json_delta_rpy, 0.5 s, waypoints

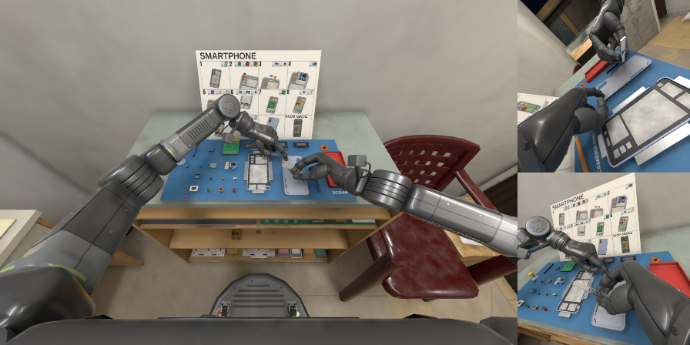R 412 -115 70, 10 79 -60, 99 -10 3, 3, tips 14 37 124, 23 55 125, 6 55 126, -10 43 56, -22 41 51. L 529 -37 15, -1 -16 -99, 9 98 -16, 0, tips 32 -78 94, 29 -110 121, 5 -40 64, -10 -37 59, -22 -37 55. Base. Head 0 50. Camera 87 -2 496, 61 0 -79, 0 -100 0

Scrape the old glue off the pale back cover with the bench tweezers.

{"right": {"position": {"x": 62.0, "y": -0.1, "z": 0.0}, "rotation": {"roll": -0.4, "pitch": 0.1, "yaw": 0.1}, "grip": 0.00, "thumb": {"thumb_x": 3.0, "thumb_y": 16.2, "thumb_z": -6.2}, "index": {"index_x": -0.5, "index_y": -7.2, "index_z": -3.2}, "middle": {"middle_x": -0.3, "middle_y": -6.3, "middle_z": -2.7}, "ring": {"ring_x": -0.4, "ring_y": -0.4, "ring_z": -0.4}, "little": {"little_x": 0.4, "little_y": 0.0, "little_z": 0.0}}, "left": {"position": {"x": -0.9, "y": 2.2, "z": -4.2}, "rotation": {"roll": 0.9, "pitch": -0.2, "yaw": -0.1}, "thumb": {"thumb_x": 0.7, "thumb_y": 0.7, "thumb_z": 0.2}, "index": {"index_x": -0.9, "index_y": 6.7, "index_z": 2.4}, "middle": {"middle_x": 0.0, "middle_y": 0.0, "middle_z": -0.1}, "ring": {"ring_x": 0.0, "ring_y": -0.3, "ring_z": -0.3}, "little": {"little_x": 0.2, "little_y": 0.0, "little_z": 0.0}}, "base": {"forward": 0.3, "left": -0.4, "turn_left": 0.0}, "head": {"pan": -0.1, "tilt": -0.1}}
